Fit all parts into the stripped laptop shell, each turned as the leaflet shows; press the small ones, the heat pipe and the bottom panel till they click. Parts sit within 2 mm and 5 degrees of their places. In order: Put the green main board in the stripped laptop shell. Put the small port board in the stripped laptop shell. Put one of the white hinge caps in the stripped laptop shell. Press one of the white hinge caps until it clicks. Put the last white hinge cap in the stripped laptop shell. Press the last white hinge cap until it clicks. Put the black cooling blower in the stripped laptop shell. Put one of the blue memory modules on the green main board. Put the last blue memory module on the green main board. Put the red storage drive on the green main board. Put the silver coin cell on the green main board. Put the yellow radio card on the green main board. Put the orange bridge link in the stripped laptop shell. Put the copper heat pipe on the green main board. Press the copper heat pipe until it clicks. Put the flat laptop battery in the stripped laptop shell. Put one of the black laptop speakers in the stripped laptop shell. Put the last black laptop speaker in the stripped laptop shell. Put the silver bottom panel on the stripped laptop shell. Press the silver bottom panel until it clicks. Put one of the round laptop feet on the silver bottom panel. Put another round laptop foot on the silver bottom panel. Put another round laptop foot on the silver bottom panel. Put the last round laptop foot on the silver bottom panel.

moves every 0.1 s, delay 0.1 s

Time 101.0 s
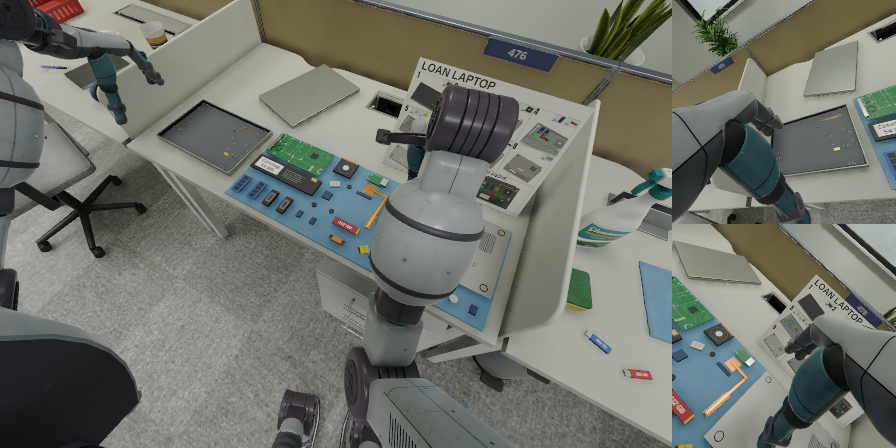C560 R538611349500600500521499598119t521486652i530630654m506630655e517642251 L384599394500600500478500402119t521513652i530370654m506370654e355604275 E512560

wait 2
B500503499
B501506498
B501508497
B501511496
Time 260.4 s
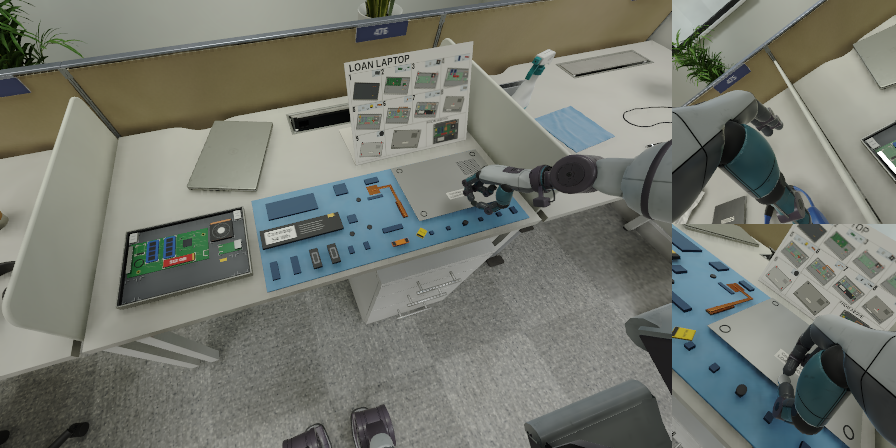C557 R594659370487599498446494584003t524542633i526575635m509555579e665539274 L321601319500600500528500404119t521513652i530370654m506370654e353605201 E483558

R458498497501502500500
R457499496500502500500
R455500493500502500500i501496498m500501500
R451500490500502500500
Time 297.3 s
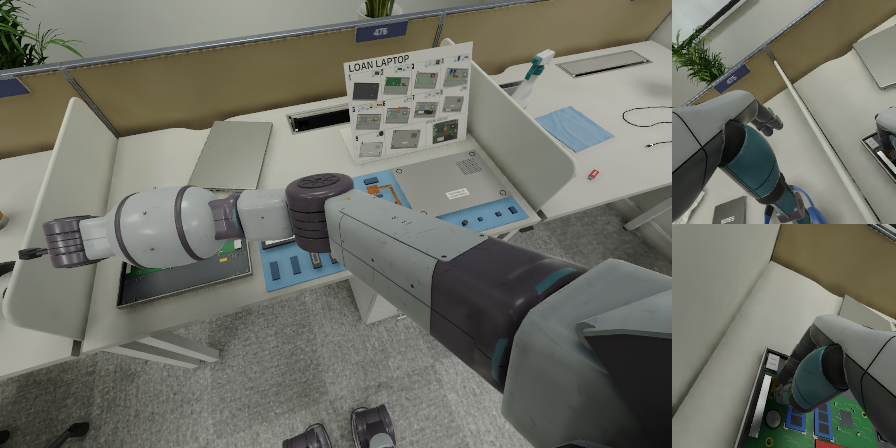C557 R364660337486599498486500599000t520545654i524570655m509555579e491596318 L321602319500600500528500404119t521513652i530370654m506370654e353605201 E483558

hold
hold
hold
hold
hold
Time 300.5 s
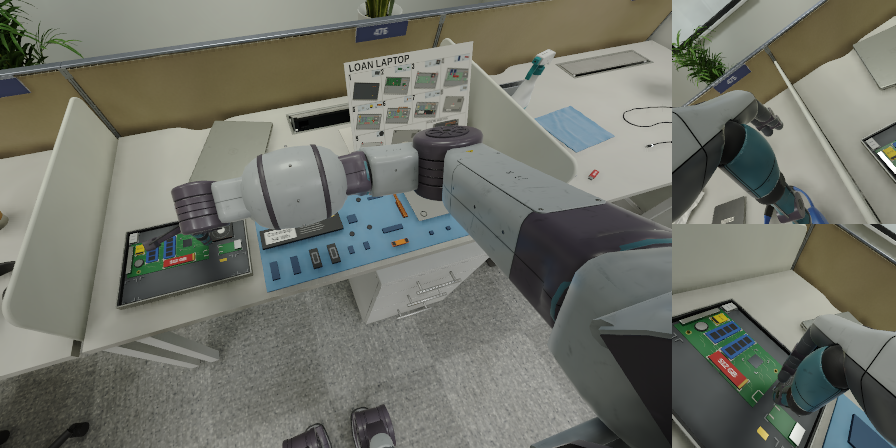C557 R418651339493600495438499579000t521543653i524573655m509554592e553588342 L321602319500600500528500404119t521513652i530370654m506370654e353605201 E483558

R556499503500484499500e563480504
R557500503499484498500e562479500
R556499503500484499500e560476497
R556499503500485499500e559474495
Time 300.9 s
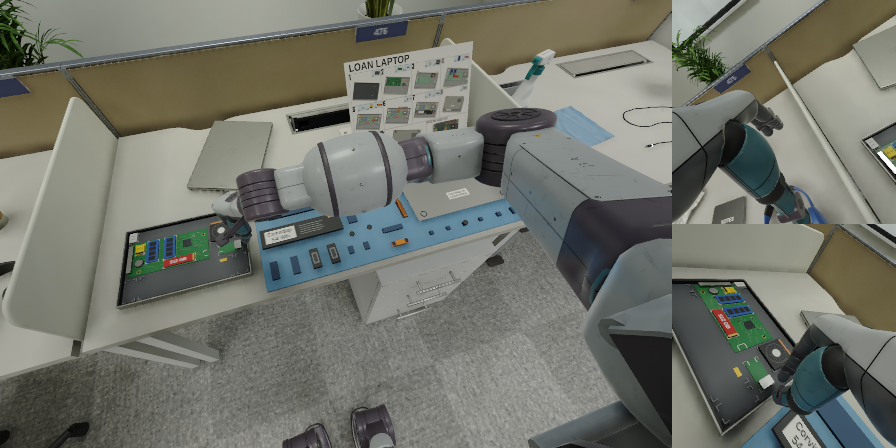C557 R442650340495600495422499562000t521543653i524573655m509554592e579579342 L321602319500600500528500404119t521513652i530370654m506370654e353605201 E483558

R556500502500485499500e557473492
R556499503500484499500e555471490
R556500502500484499500e553469487
R556500502499485499500e550468485
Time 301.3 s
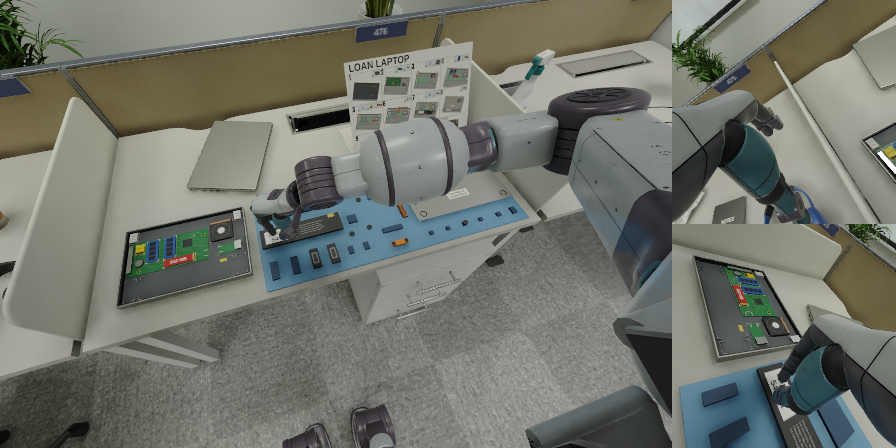C557 R465650341497600496410499543000t521543653i524573655m509554592e603568338 L321602319500600500528500404119t521513652i530370654m506370654e354605201 E483558

R556499503499485499500e547466484
R557500503500484499500e544467482
R556500503500484499500e541466481
R556499503500484499500e537466480
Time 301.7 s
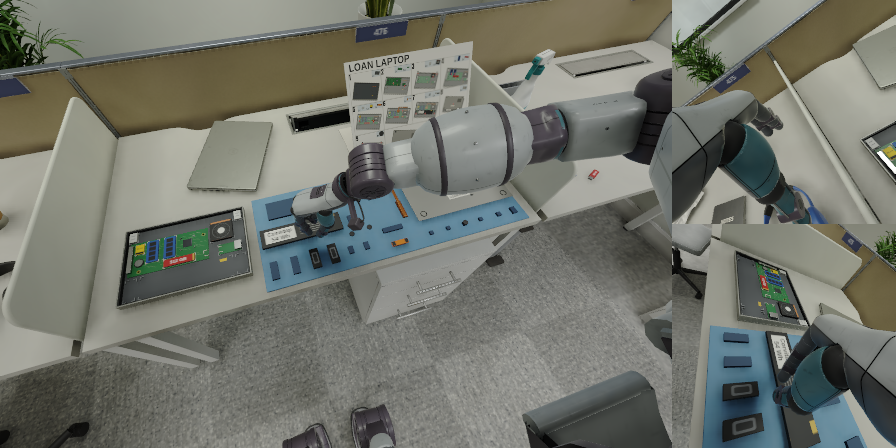C557 R489650342499600497402500522000t521543653i524573655m509554592e622555330 L321602319500600500528500404119t521513652i530370654m506370654e353605201 E483558

R556499503500485500500e535471477
R556500503500485500500e533477475
R557500503500485499500
R557501503500484499500
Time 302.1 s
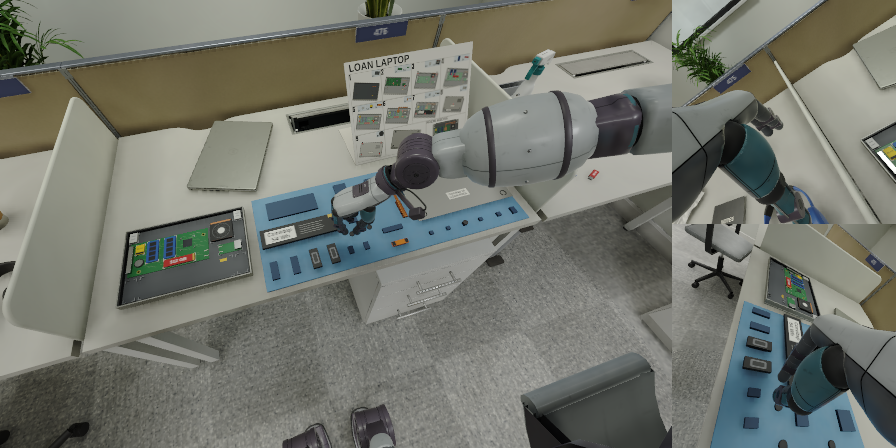C557 R513649343499600499400499500000t521543653i524573655m509554592e637545318 L321602319500600500528500404119t521513652i530370654m506370654e353605201 E483558

R556502503500484499500
R552504503500485500500
R547507503500487500500
R534512502500490499500e509500488
